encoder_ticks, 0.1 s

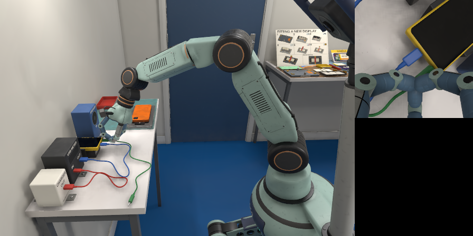R joints 21 14 89 34 47 28, 581 -126 42, 44 19 -88, 39 -92 -1, 0, tips 0 -4 134, 7 5 131, -6 5 133. Torso joints 72. Base. Camera 352 607 516, -3 -88 -47, -100 4 -2
2292,2212,3064,2431,2588,2362,0,0,-4,134,7,5,131,-6,5,133,72,0,0,2048

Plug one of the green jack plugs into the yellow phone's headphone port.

2289,2218,3054,2430,2583,2368,27,0,20,109,-16,-9,103,23,-13,98,72,0,0,2048
